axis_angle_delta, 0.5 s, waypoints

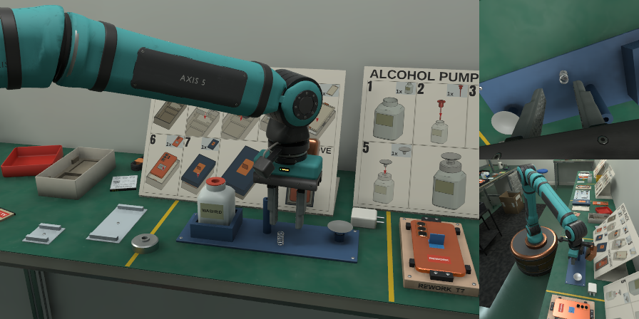R 754 -119 55, 0 0 -100, -52 86 0, 36. Camera 165 -717 518, 58 72 -38, 77 -63 -1

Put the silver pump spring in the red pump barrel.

position: -1.0 0.3 -0.3; rotation: 0.00 0.01 1.00 8.9
